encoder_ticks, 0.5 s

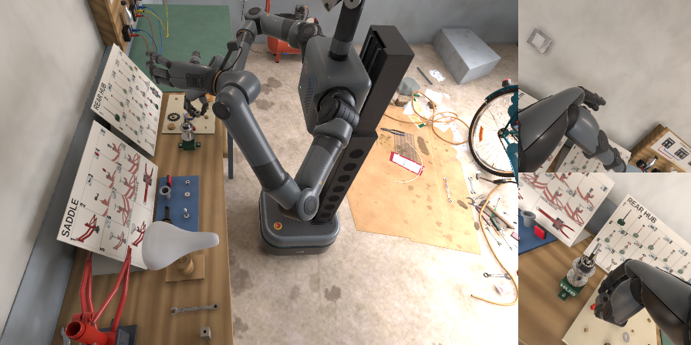R joints 63 64 -74 127 41 -67 81, 545 -73 921, -1 6 -100, 99 13 -1, 19, tips 17 27 123, 25 62 125, 6 62 125, -13 57 121. L joints 32 58 15 115 -105 57 -95, 549 168 1321, 39 -91 -16, -92 -38 -8, 96, tips 17 13 122, 29 -106 123, 6 -107 125, -18 -107 121. Torso joints 617. Base. Camera 404 876 1754, -9 -60 -79, -100 6 7
2770,2772,1203,3488,2517,1281,2965,19,17,27,123,25,62,125,6,62,125,-13,57,121,2416,2707,2215,3352,849,2700,963,96,17,13,122,29,-106,123,6,-107,125,-18,-107,121,617,0,0,2048

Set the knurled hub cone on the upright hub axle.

2898,2693,1263,3391,2683,1238,2862,4,18,36,121,25,58,123,6,59,123,-14,57,121,2419,2709,2214,3351,850,2702,963,96,17,13,122,29,-106,124,6,-107,125,-18,-107,121,616,0,0,2048
